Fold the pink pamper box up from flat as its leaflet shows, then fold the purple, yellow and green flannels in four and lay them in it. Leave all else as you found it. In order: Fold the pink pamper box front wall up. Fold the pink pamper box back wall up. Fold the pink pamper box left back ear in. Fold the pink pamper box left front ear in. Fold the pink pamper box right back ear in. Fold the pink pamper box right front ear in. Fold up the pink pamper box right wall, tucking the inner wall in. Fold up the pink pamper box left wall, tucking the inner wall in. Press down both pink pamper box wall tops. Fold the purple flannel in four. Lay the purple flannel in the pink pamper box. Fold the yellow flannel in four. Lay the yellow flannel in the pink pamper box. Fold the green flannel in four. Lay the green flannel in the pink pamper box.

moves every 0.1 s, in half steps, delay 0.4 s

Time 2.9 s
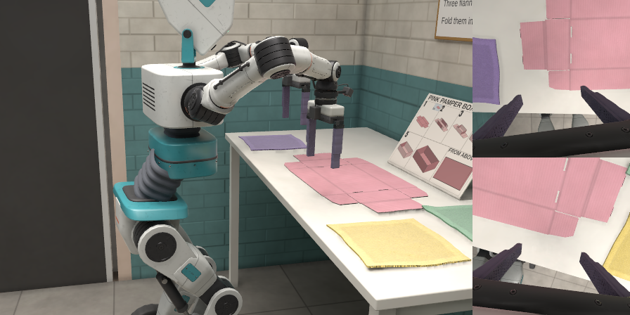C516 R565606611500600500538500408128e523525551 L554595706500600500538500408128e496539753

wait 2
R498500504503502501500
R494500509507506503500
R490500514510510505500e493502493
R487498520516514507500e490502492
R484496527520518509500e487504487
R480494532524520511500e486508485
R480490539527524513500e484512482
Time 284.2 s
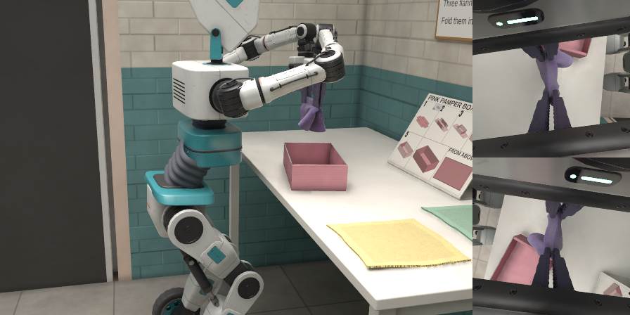C516 R576582715497600508593500537008e571538638 L568582735504600492408500462008e515535792

R491500534499490498500 L484500534501492502500 B500500479
R491500534500492500500 L482498532501492502500 B500500480
R492502533500492500500 L484498531500494500500e477498524 B500500480
R493502530500492500500 L486500530500494500500e476494522 B500500481
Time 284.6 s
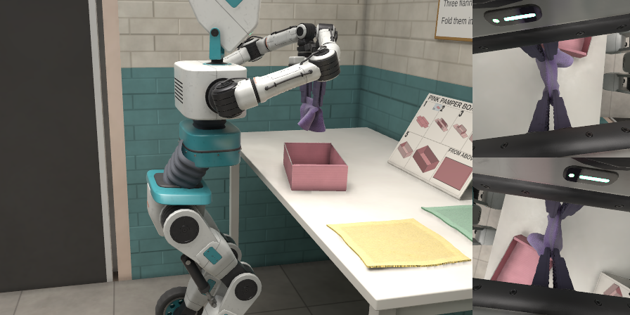C516 R576582715496600508593500537008e567537638 L568582735504600492408500462008e518536795

R492500529500494500500 L487500527502494499500e479498520 B500500483
R492500529499494498500 L487498527502494499500 B500500485
R493500526499494498500 L488498526500494500500 B500500486
R494500525500494500500 L489500524501494502500 B500500488
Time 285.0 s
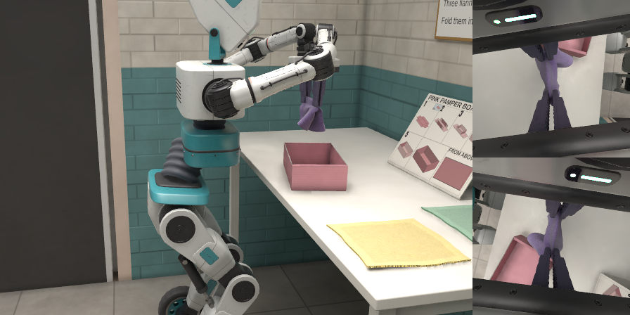C516 R576582716496600508592500538008e563537640 L568582736503600492408500462008e520537797

R495500522500494500500 L489500521501496502500 B500500489
R495500518500496500500 L490500518500496500500 B500500491
R495500515500496500500 L491500515 B500500493
R497500514 L494500513500498500500 B500500495
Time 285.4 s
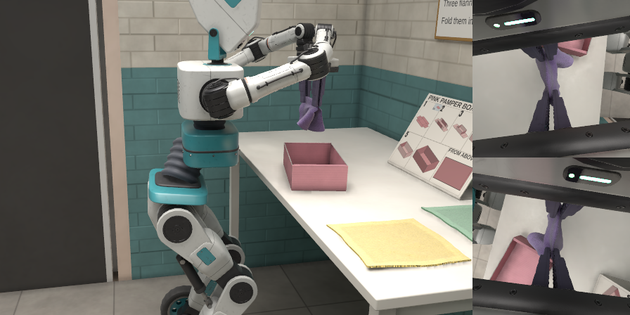C516 R575582717497600508592500539008e559537642 L567582737504600492408500461008e521537799

R497500511499498498500 L495500510 B500500497
R498500508499498498500e495492508 L495500508500498500500
R499500506500498500500 L497498507
R499500503 L499498506
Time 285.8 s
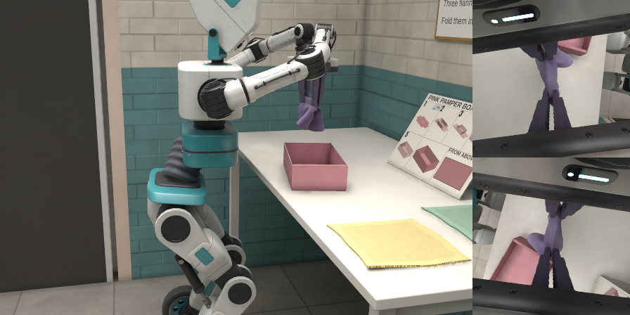C516 R575582718496600508592500540008e557537644 L567582738504600492408500460008e521538801

R501500502 L499500503
R501500502
L498500501
hold
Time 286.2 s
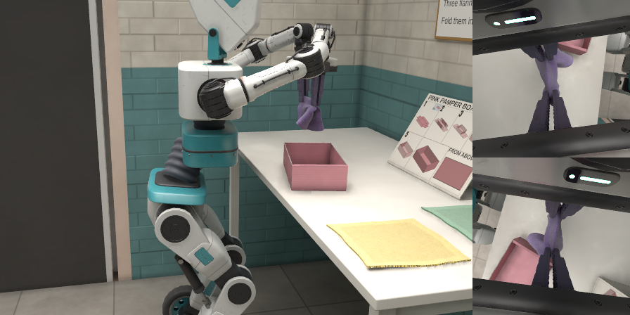C516 R575582719496600508591500541008e556536645 L566582739504600492409500459008e521538802

hold
R500500500 L500500500500500500500
R499500498 L499500498
R484502482500506500500 L487502482500506500500
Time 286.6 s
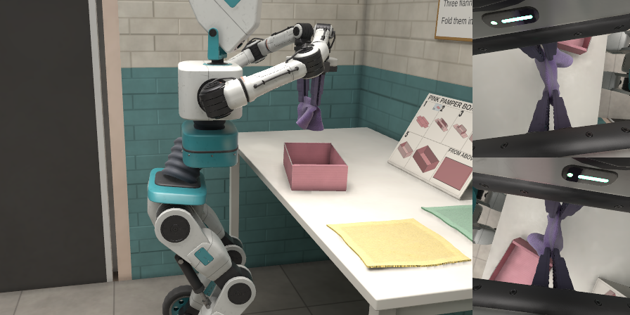C516 R575582720496600508591500541008e556536645 L566582739504600492409500459008e520538802

R467502462500512500500 L473502465500514500500
R456502445500516500500 L464502450500518500500
R448502440500518500500 L459502443500518500500
R442504435498516501500 L456504438500516500500
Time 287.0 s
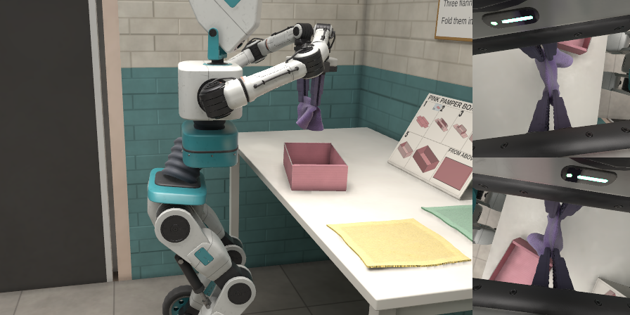C516 R575582720496600508591500541008e556536645 L566582739504600492409500458008e520538802

R439504430499516503500e495494425 L453504433501516502500
R437504426499516503500e490492424 L451504429498518501500e522480463
R434504426498516501500e486492426 L449502430498518501500
R434504428498516501500 L450504432498518501500
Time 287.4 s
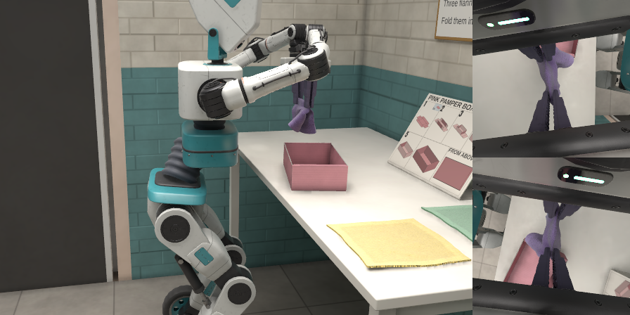C516 R564583707498600509595499530007e558536627 L557583727503600492405501470008e524536797

R436504429499516503500 L450504432498516501500
R442504430499516503500 L455504436500516500500
R445502435498516501500 L457504439500518500500
R450502444498516501500 L461502446498518501500
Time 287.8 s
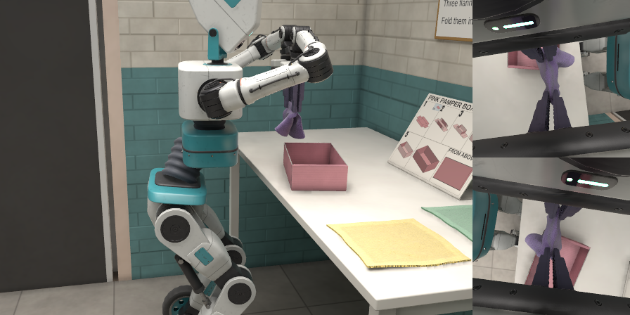C516 R552584693499600509598499520007e557535614 L548584714502600492402500480008e528533790

R457504454498516501500 L468504456498516501500
R467516471497510502500 L474514474500510500500
R479530489 L481528493
R493540500 L495540503e505512504
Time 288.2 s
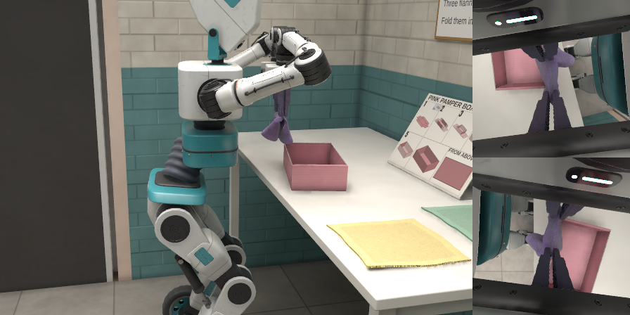C516 R538585676500600510600499506007e551535597 L537585698501600492400500494008e535529776

R504544500 L507544503e506518506
R506530499 L507530500e505514504
L504510502500502500500
R500502500500502500500 L501500502
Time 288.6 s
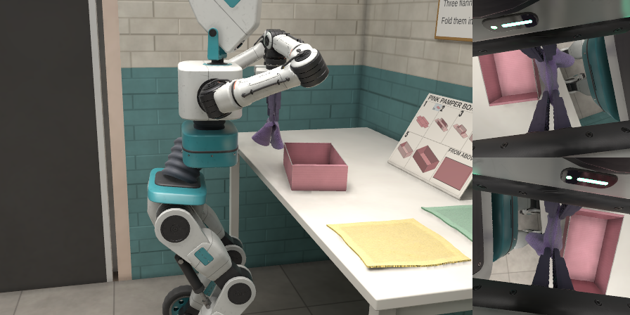C516 R532589671500600509600499500007e550536594 L532589693501600491400501500008e536530773

hold
hold
R500500500500500500500
hold
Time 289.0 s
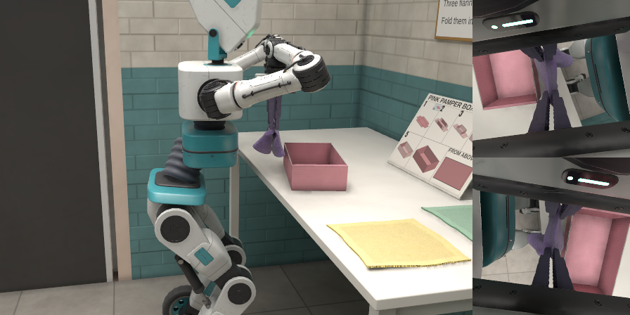C516 R533594671500600509600500500007e551539593 L533594693500600491400500500008e537532774

hold
hold
hold
hold
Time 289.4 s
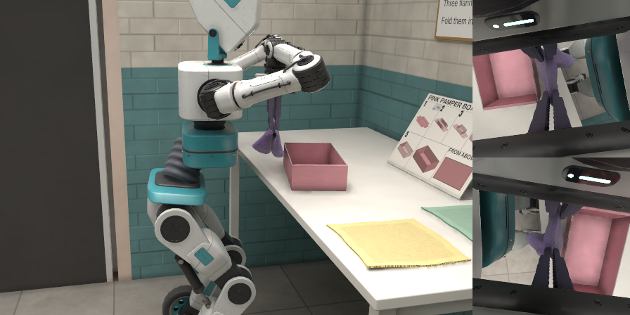C516 R533595671500600509600500500007e551539593 L533594693500600491400500500008e537532774

hold
hold
hold
hold
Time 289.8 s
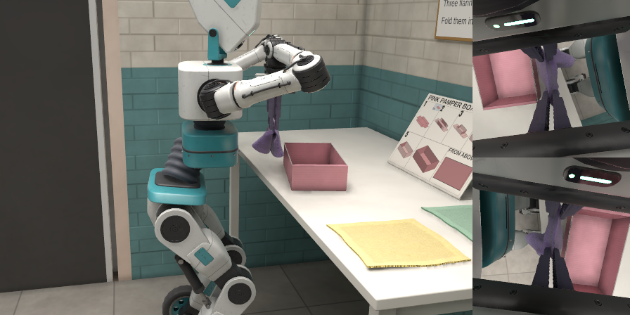C516 R533595671500600509600500500007e551539593 L533594693500600491400500500008e537532774

hold
hold
hold
hold
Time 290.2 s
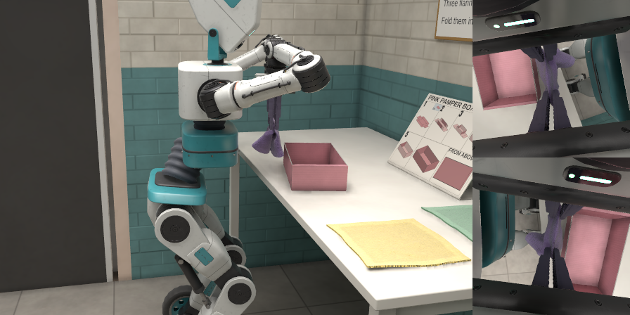C516 R533595671500600509600500500007e551539593 L533594693500600491400500500008e537532774

hold
hold
hold
hold
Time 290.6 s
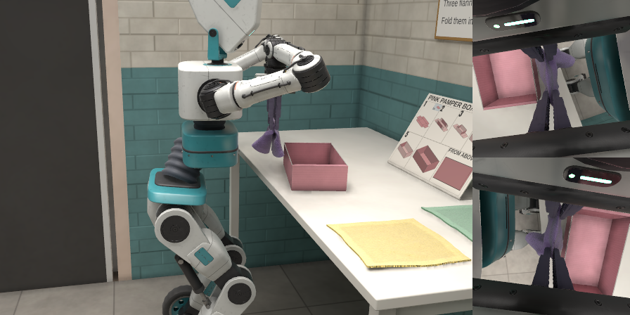C516 R533595671500600509600500500007e551539593 L533594693500600491400500500008e537532774

R503504498 L503504501
R519524497499500506500e502516492 L520524502500500507500
R539544499500500512500e506538487 L538544500501500513500
R557548500501502516500e509550487 L557550500501502516500
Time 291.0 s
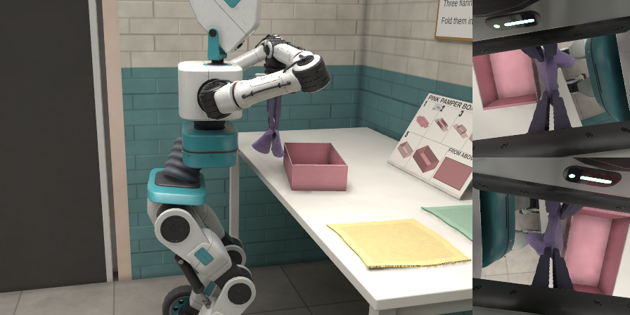C516 R533595671500600509600500500007e551539593 L533594693500600491400500500008e537532774

R564544497499502517500e509548492 L566546499501502516500
R567544498499500517500e508538497 L568544500499500517500
R569546497500500519500 L568546500499500517500
R567550498499500517500 L567548501501500516500
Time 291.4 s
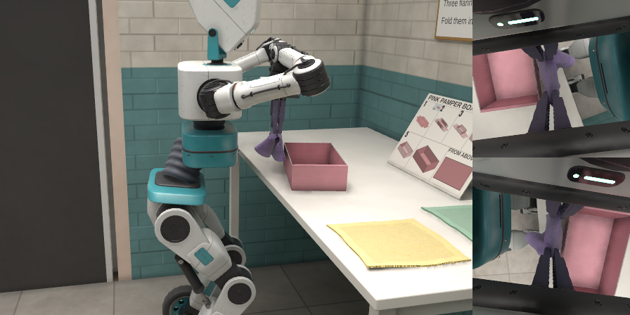C516 R537599671496600509600504501007e552543592 L537599693495600491400495500008e539536774

R564552497501500516500 L564550500501500516500
R560552498500500514500 L559552500501500516500
R556550498499502513500 L554548499501500513500
R548544498500502512500 L548542501501500513500
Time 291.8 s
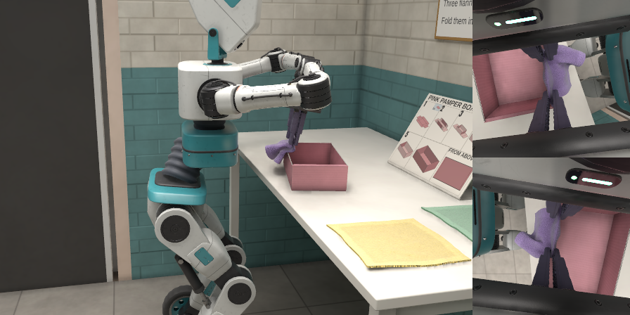C516 R551609671481598509598519500007e554552591 L551609693482598491402481500008e543547771

R541538498500500512500 L540538501501500513500
R535532499499500510500 L533532500501500509500
R528526499 L526524500500500504500
R515514498 L514514500e502504485
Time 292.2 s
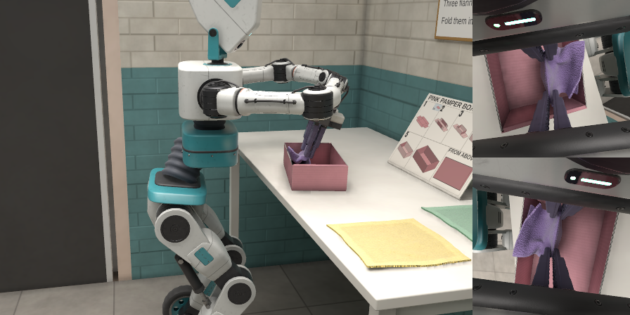C516 R566621671468594509595532500007e557562597 L566621693469595491405469500008e548558761

R504506500500500500500 Le501498494
hold
hold
R508502497501500497500 L507502500499500498500
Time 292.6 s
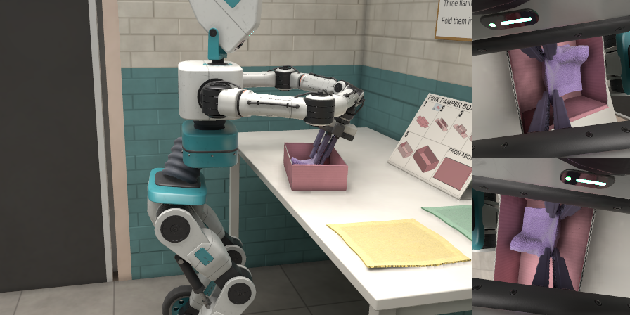C516 R572627671463592509593537500007e559565601 L572627693463592491407463500008e549562756

R513502499500500493509 L513502499500500496510
L507500500500500496508
R500498500499500498521 L498498501501500497520
R493496500499500498500 L494496501
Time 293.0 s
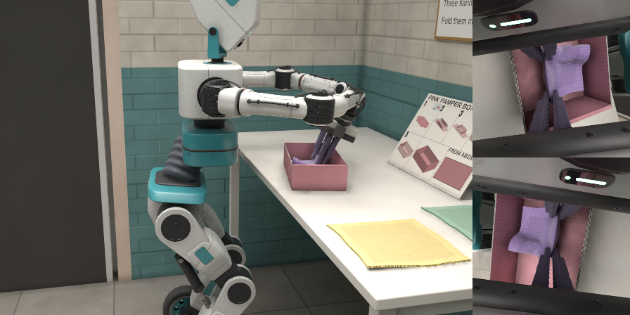C516 R573628671463593509593537500007e559565601 L573628693464593491407463500008e549562756

R490492499500500496500 L491492501501500497518
R494484501500500493500 L493482500499500494500
R498474501500500493500 L497474499499500491500
R503462501499500491500 L504464500501500490500e495466510
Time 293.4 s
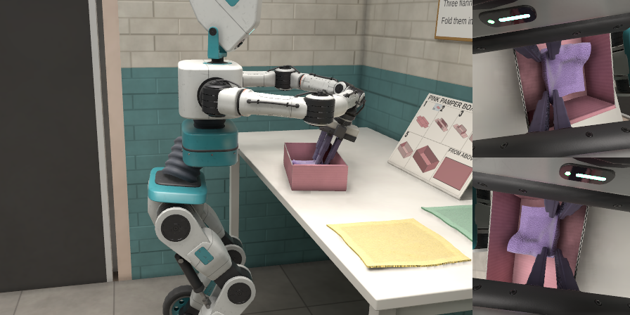C516 R574628671466594509594534500028e559564600 L574628693467594491406466500012e549561756

R506452499499500487503e496468493 L507452500500502488500
R505440497501500483500e491458486 L504440502499500484500
R504430495501500478500 L502430503499500479500
R497426488501500478500 L496426505500500477500
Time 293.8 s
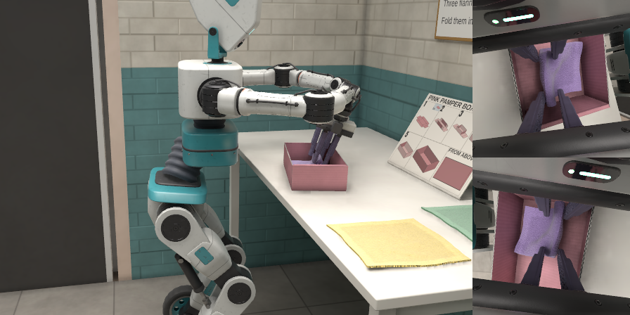C516 R573625671471595509596530500028e558562599 L573625693471595491404471500030e548559759

R487426480499500479509 L490426506501500478510
R485432472499500479500 L485432507500500481500
R485444469499500484500 L485444507499500484500
R492468479499500491500 L492468505501500490500
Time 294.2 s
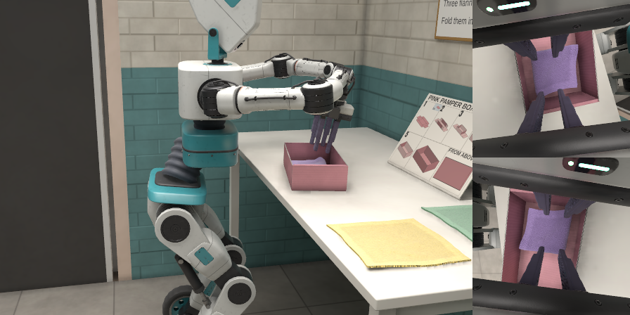C516 R574612670484598509599516499031e556554596 L574612693483598491401483501030e546549763

L498490501
R500502500
hold
hold
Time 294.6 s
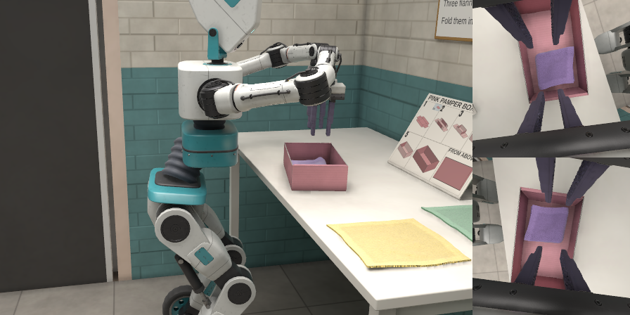C516 R571597665499600509600501499040e551547589 L571597695499600491400499500035e542540769

hold
hold
B500500499
B500500494
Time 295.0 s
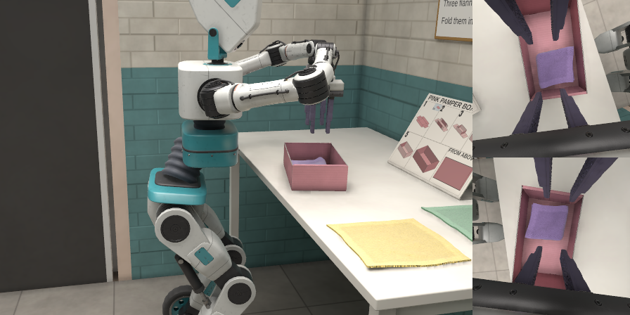C516 R571596664500600509600500499040e551547588 L571596695500600492400500500040e542539769

B500500488
B500500481
B500500475
B500500469
R499500498 B500500464
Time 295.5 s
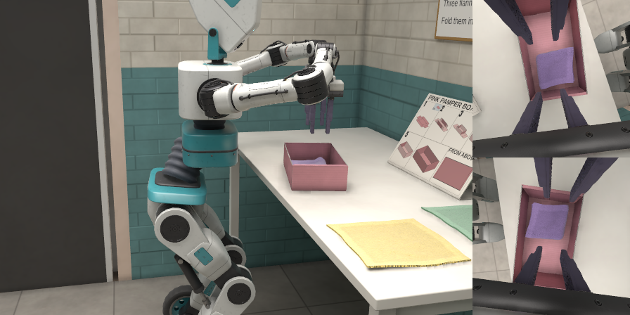C516 R571596662500600509600500498040e549547586 L571596693500600492400500502040e543539768

B500500458
L499500498 B500500453
B500500448
B500500443
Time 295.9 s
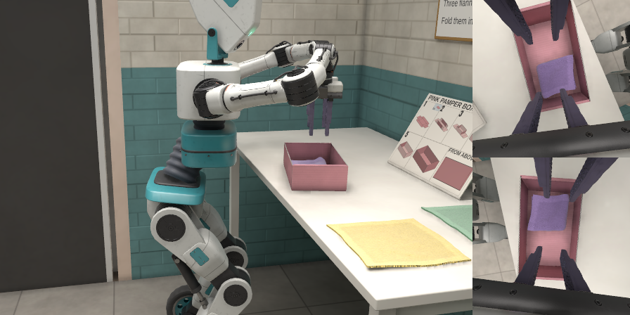C516 R568596654501600509599500490040e542547581 L571596685499600492401500510040e548539763

B500500438
R499500498 B500500434
B500500431
B500500427
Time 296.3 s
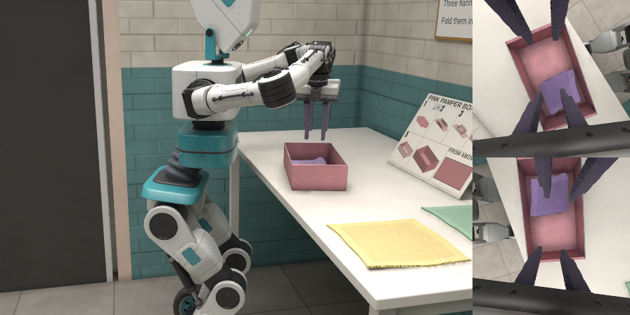C516 R562596639502600509597500475040e526547571 L570596669498600492403500525040e559539750

B500500424
L499500498 B500500422
B500500420
B500500419
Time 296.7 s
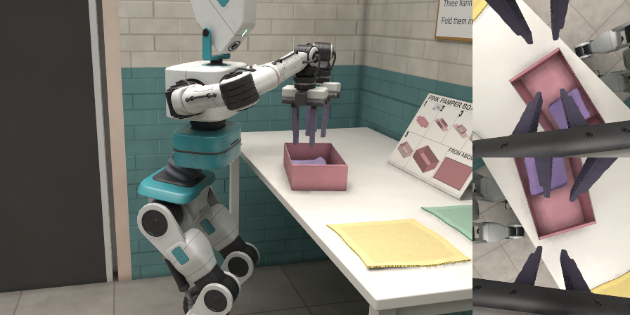C516 R548596617504600508588500453040e495547559 L563596645496600493412500547040e572539724

B500500418
B500500417
B500500417
B500500418
